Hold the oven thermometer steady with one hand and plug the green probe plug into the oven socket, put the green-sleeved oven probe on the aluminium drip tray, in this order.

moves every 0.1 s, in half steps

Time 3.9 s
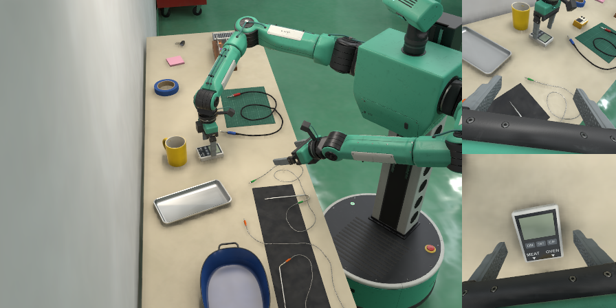C539 R470819648500600500532500405101e510736727 L537779587436555554565500576110e647719512

R504504498
R504510498500500500492
R502522498
R502528498500500500497
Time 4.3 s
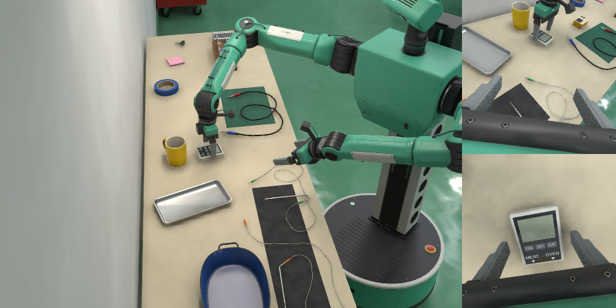C539 R470822648500600500532500405093e510736726 L537779587436555554565500576110e647719512

R502526500
R502518500
R502508500
hold
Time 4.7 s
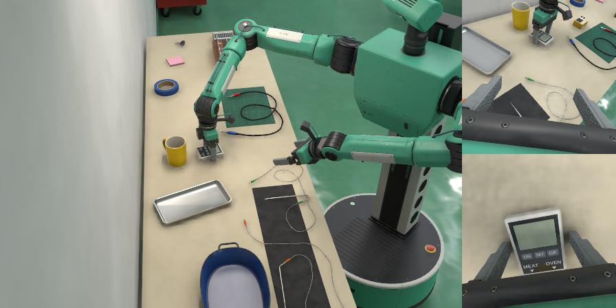C539 R470827647500600500532500405090e509738725 L537779587436555554565500576110e647719512

hold
R502498500500500500473
hold
hold
hold
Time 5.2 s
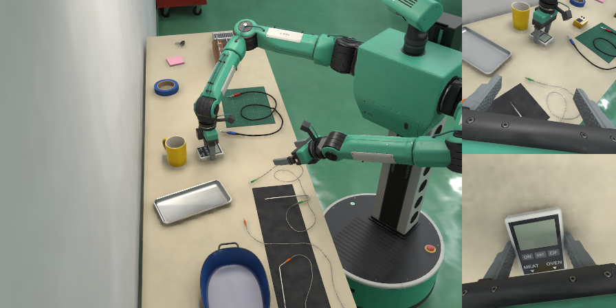C539 R470827647501600500532500405071e509738725 L537779587436555554565500576110e647719512

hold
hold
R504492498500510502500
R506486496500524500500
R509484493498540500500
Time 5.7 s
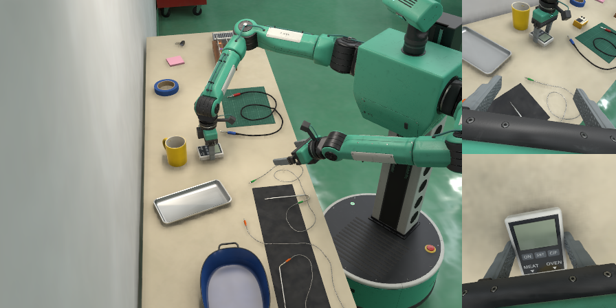C539 R470826647500600500520500402071e509738725 L537779587436555554565500576110e647719512

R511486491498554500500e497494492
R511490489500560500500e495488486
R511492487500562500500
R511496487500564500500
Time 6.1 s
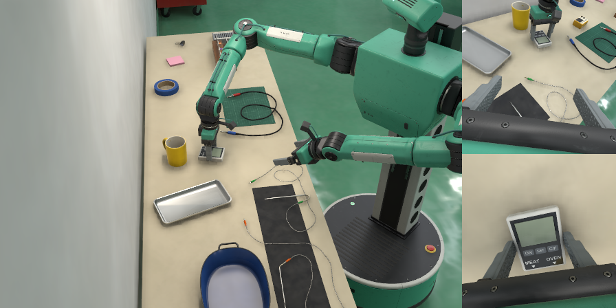C539 R472824644500600500475500403073e509736724 L537780587436555554565500576110e647719512

R511498489500564500500
R511498489500562500500
R513498489500562500500
R513498489500564500500e495494486
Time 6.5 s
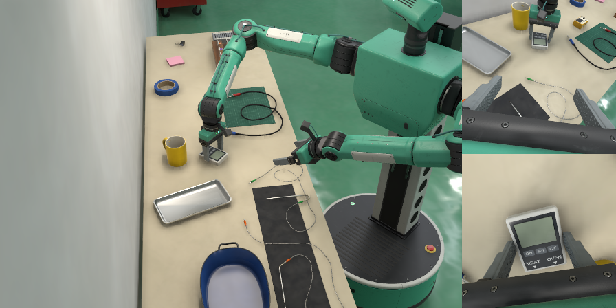C539 R474824642500600500434500425072e508737723 L537779587436555554565500576110e647719512

R511498489500564498500e495492486
R511498487500564498500e495494486
R511498489500564500500e495496486
R513498489500564500500
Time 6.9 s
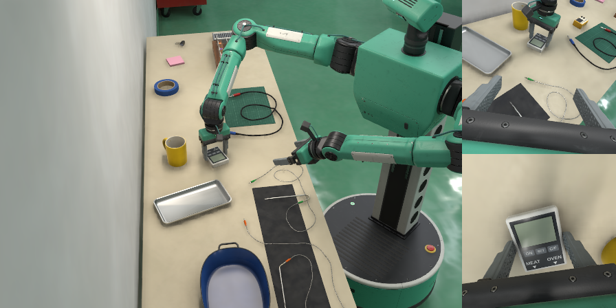C539 R476824639499600500407500464072e508735721 L537780587436555554565500576110e647719512

R511498489500562500500
R511498489498562500500
R511498489498564498500
R513498489500564498500e495498486
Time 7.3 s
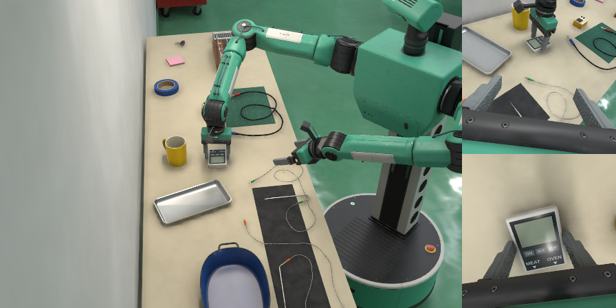C539 R478824637500600500401500510072e507736720 L537779587436555554565500576110e647719512

R513498489500564500500e493494479
R511498489500564500500e495494484
R511500489498560498500e495502486
R511506489498550498500e495504486
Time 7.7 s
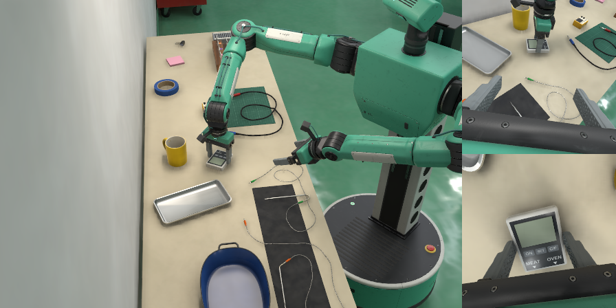C539 R480824634500600500415500553072e507734717 L537779587436555554565500576110e647719512

R509512493500538500500e495504486
R506514498500522500500e497502490
R504518502
hold
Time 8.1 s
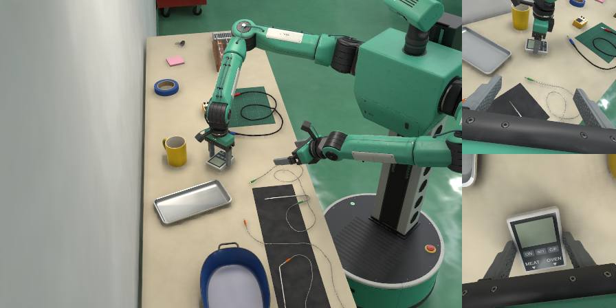C539 R480825633499600500423500564072e506734716 L537779587436555554565500576110e647719512

R502518502500502498500
hold
hold
R502516504502502500516
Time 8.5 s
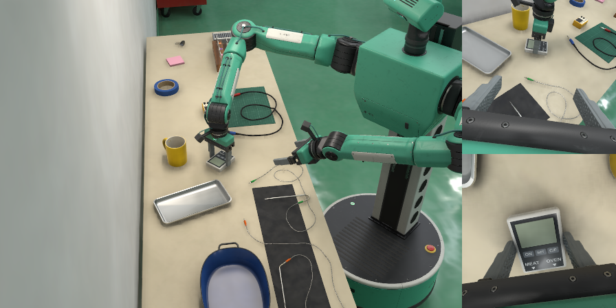C539 R480825633500600499423500564071e506734716 L537779587436555554565500576110e647719512

hold
R502512502500500500500
hold
R504490500
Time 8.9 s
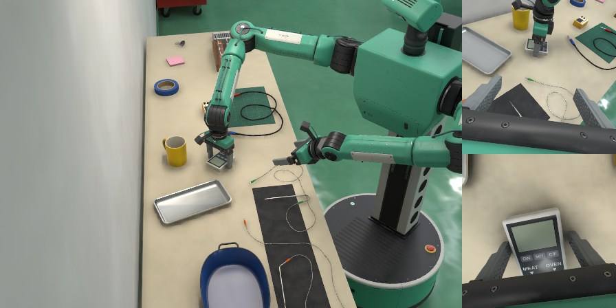C539 R480828634500600500424500565088e506735716 L537779587436555554565500576110e647719512

R504480500
R504468498
R517458487500504500500
R534452472500508500486
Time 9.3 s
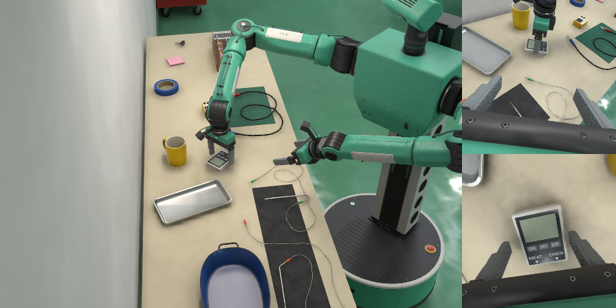C539 R483821632500600500425500566088e507734717 L537779587436555554565500576110e647719512

R556462454500512500500
R571478439500514500473e488482447
R579490430500516500500
R581496430500518500483
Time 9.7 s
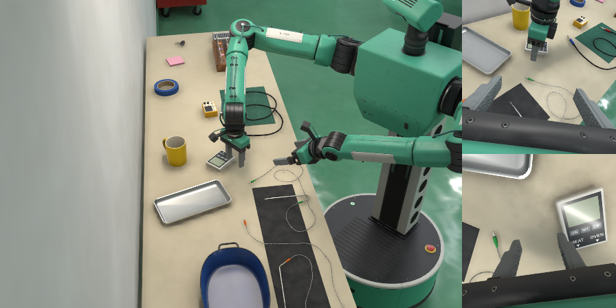C539 R497817619500600500433500574045e505730708 L537779587436555554565500576110e647719512

R579510434500516500500
R573520439500514500491e489498425
R558522452500512498500e493500435
R538518469498508498500
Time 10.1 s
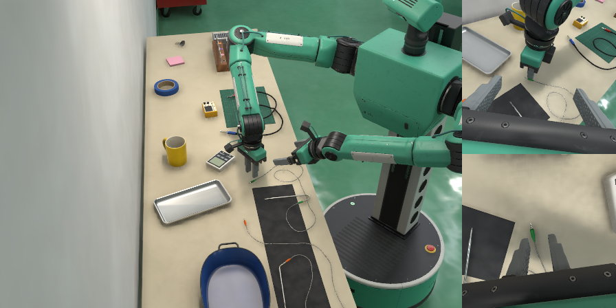C539 R511821608500600501441499580028e503729694 L537779587436555554565500576110e647719512

R519508485498504500500
R508500497
hold
hold
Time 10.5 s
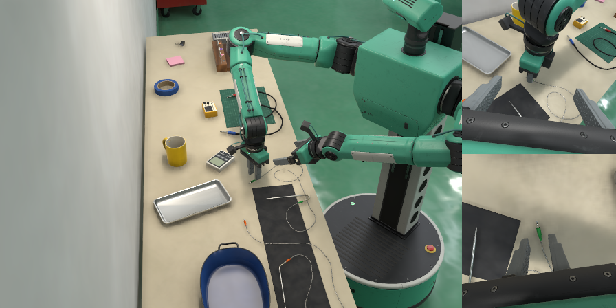C539 R512822606500600500441500581028e503730692 L537779587436555554565500576110e647719512

R500506500
R500512500500498500493
R500518502
R500520502
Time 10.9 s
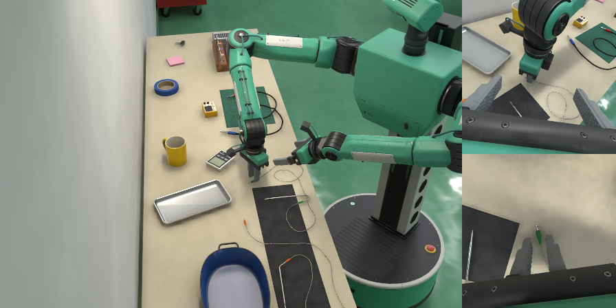C539 R512825607500600500441500581021e502731692 L537779587436555554565500576110e647719512

R502520502
R504516500
R504510500
R502506498
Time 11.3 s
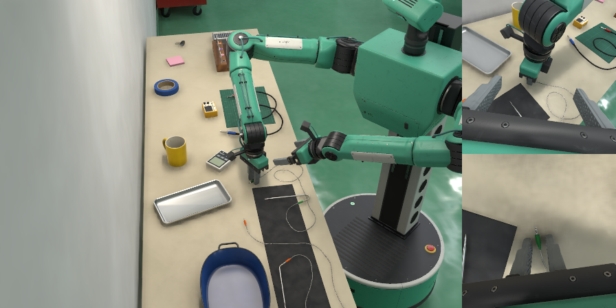C539 R512828607500600500441500581021e502733691 L537779587436555554565500576110e647719512

hold
hold
hold
R502502500500500500494
R502500500500500500478
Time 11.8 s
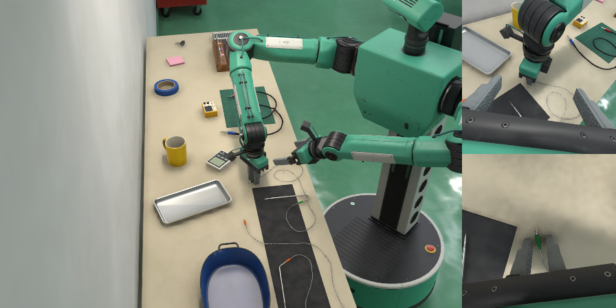C539 R512828607500600500441500581015e502733690 L537779587436555554565500576110e647719512

hold
hold
hold
R502498500
R500492504500498500500
